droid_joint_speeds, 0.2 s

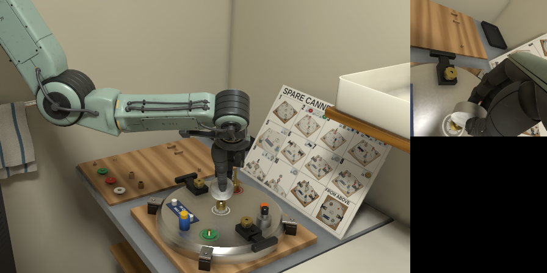R joints 89 23 73 37 -95 -88, 208 -517 141, 0 -1 -100, 100 4 0, 15, tips 19 38 148, 31 71 150, 8 74 149, -13 52 68. Torso joints 816. Base. Camera -764 -607 696, 90 13 -41, 15 -99 3

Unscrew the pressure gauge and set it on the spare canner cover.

[-0.10, 0.43, -0.70, -0.11, -0.46, -1.05, 1.00, 0.000, 0.000, 0.000, 0.000, 0.000, 0.000, 0.000, 0.000, 0.000, 0.000, 0.000, 0.000, 0.000, 0.000, 0.000, 0.00]
